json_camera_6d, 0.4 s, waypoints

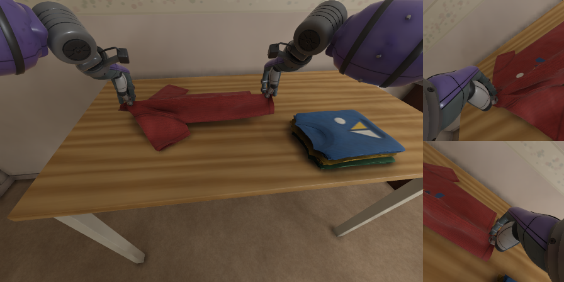R 180 -149 526, 0 71 71, -11 -70 70, 0, tips 17 46 121, 21 59 125, 3 54 123, -12 52 122. L -245 -117 492, 0 71 71, 11 70 -70, 0, tips 15 -45 121, 20 -60 125, 5 -60 125, -12 -54 122. Base. Head -6 45. Camera 376, 0 -71 -71
{"right": {"position": [0.180, -0.149, 0.526], "rotation": [-0.993, 0.081, -0.082, -0.115, -0.701, 0.704], "gripper": 0.000, "thumb": [0.017, 0.046, 0.121], "index": [0.021, 0.059, 0.125], "middle": [0.003, 0.054, 0.123], "ring": [-0.012, 0.052, 0.122]}, "left": {"position": [-0.245, -0.117, 0.492], "rotation": [0.994, -0.080, 0.080, 0.113, 0.702, -0.703], "gripper": 0.000, "thumb": [0.015, -0.045, 0.121], "index": [0.020, -0.060, 0.125], "middle": [0.005, -0.060, 0.125], "ring": [-0.012, -0.054, 0.122]}, "base": [0.000, 0.000, 0.000], "head": [-0.106, 0.785]}

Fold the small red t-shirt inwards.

{"right": {"position": [0.178, -0.182, 0.514], "rotation": [-0.993, 0.080, -0.081, -0.114, -0.702, 0.703], "gripper": 0.000, "thumb": [0.021, 0.076, 0.102], "index": [0.020, 0.034, 0.114], "middle": [0.005, 0.046, 0.119], "ring": [-0.012, 0.052, 0.122]}, "left": {"position": [-0.247, -0.149, 0.480], "rotation": [0.994, -0.079, 0.080, 0.113, 0.702, -0.703], "gripper": 0.000, "thumb": [0.021, -0.076, 0.102], "index": [0.020, -0.035, 0.114], "middle": [0.005, -0.047, 0.119], "ring": [-0.012, -0.054, 0.122]}, "base": [0.000, 0.000, 0.000], "head": [-0.105, 0.785]}
